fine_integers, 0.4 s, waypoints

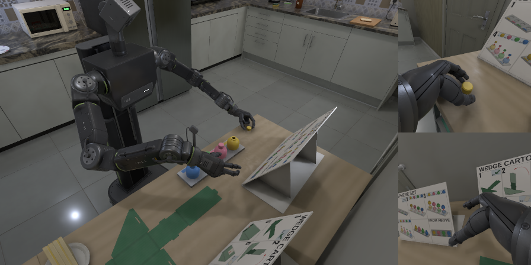R 697 -99 222, 19 82 -53, 97 -23 0, 77, tips 13 -6 105, 20 82 107, 5 85 105, -8 34 55, -18 33 50. L 565 350 21, 66 -43 -61, -55 -84 0, 37, tips 12 -14 104, 20 -63 105, 5 -64 105, -9 -34 55, -18 -33 50. Base. Camera 938 -578 796, -46 61 -65, 79 61 0
69679,-9904,22170,-18208,-14433,-10059,7712,1286,-615,10457,1973,8168,10655,537,8546,10523,-820,3392,5532,-1796,3292,5009,56517,34977,2055,25081,-7529,12266,3717,1247,-1400,10446,2031,-6348,10544,525,-6407,10529,-863,-3413,5508,-1832,-3302,5012,0,0,0

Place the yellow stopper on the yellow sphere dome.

69637,-9914,22187,-18198,-14431,-10064,7770,1287,-643,10483,1995,8455,10589,541,8528,10524,-822,3399,5528,-1777,3302,5012,56609,34875,1755,25101,-7516,12288,700,1251,-2001,10463,1943,-5363,10562,526,-5491,10539,-866,-3411,5511,-1813,-3311,5016,-2,-14,1
